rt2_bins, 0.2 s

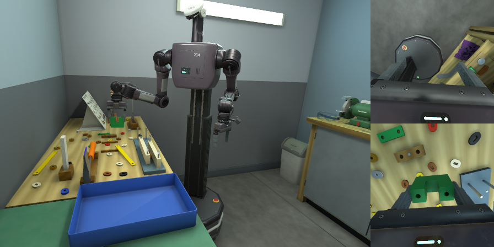R 318 -409 916, 0 -1 -100, -52 86 -1, 78. L 222 240 850, 0 0 -100, 93 -36 0, 110. Base. Camera 1352 446 1252, -90 -35 -26, -37 93 5

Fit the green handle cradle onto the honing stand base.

0 115 163 135 127 128 140 97 128 128 128 128 128 128 0 128 128 128
